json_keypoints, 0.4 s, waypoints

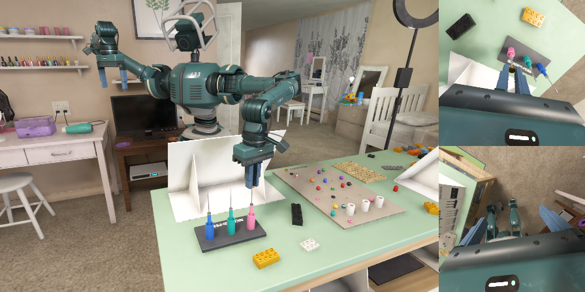R 377 -177 404, 0 0 -100, 0 -100 0, 110. L 501 484 171, 0 0 -100, 88 -48 0, 14. Base. Camera 1072 675 504, -83 -43 -35, -46 89 -1
{"right": {"points": [376.6, -177.5, 523.9, 376.6, -112.4, 403.9, 376.6, -242.4, 403.9]}, "left": {"points": [500.1, 484.0, 291.0, 515.4, 475.8, 171.1, 485.9, 491.9, 171.0]}, "base": [0.0, 0.0, 0.000]}

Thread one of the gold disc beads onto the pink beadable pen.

{"right": {"points": [376.7, -177.4, 523.9, 376.6, -112.3, 403.9, 376.7, -242.3, 403.8]}, "left": {"points": [498.9, 484.7, 253.0, 508.1, 479.8, 133.0, 490.5, 489.4, 132.9]}, "base": [-0.2, 0.3, 0.000]}
